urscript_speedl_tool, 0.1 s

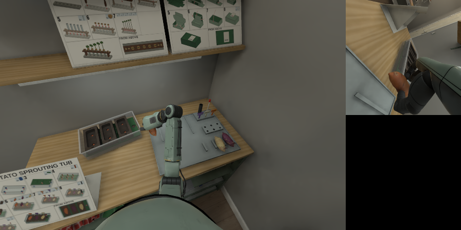R -135 665 543, -11 85 51, -97 2 -23, 23, tips 23 27 129, 24 85 131, 8 54 76, -13 51 68. Base. Camera 798, 0 71 70, 100 0 0

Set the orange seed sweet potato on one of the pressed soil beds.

speedl(in_tool([-0.038, 0.175, -0.002, -0.03, 0.00, -0.02]), a=5)
rq_move(237)
set_thumb([0.000, 0.000, 0.000])
set_index([0.000, 0.000, 0.000])
set_middle([0.000, 0.000, 0.000])
set_ring([0.000, 0.000, 0.000])
set_base([0.000, 0.000, 0.00])
